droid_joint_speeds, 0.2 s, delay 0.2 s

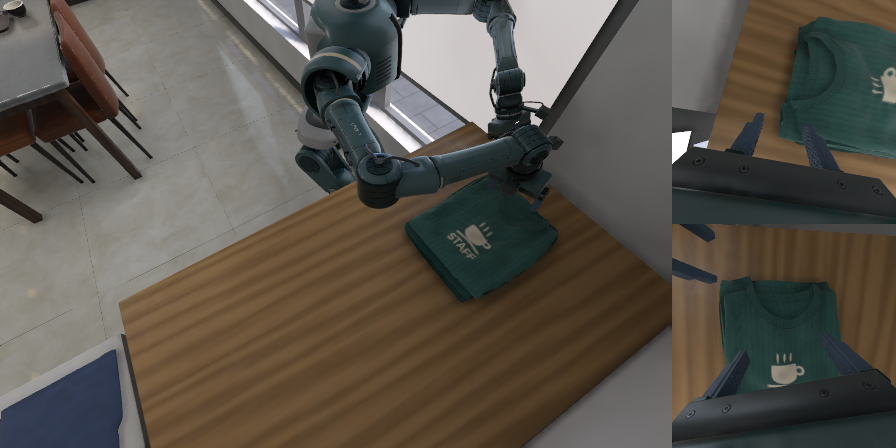R joints 99 57 -96 94 -84 75 -29, 533 -278 173, 22 19 -96, 89 -44 12, 100. L joints 94 8 -101 84 -104 57 44, 529 -95 119, 37 -31 -88, -63 -78 2, 54. Torso joints 362. Base. Camera 312 -854 849, -22 46 -86, 94 34 -6

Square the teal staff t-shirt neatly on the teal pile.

[0.09, 0.55, 0.07, 0.55, -0.02, 0.25, -0.26, 0.06, 0.12, 0.12, 0.06, 0.24, 0.09, 0.13, 0.07, 0.37, 0.001, -0.002, -0.002, 0.00]
